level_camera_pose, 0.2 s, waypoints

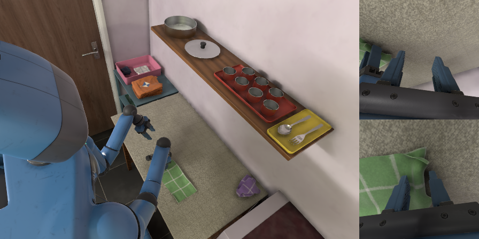R -17 1125 623, 0 100 0, -55 0 84, 36. L -103 1017 774, 47 88 2, 25 -16 95, 50. Base. Camera 1147, 5 75 66, 100 -7 0
R496781406500600500445500584036 L474754443547588502525484595050 B500500500

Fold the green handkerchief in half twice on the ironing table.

R496775406506600504445500584036 L474755443
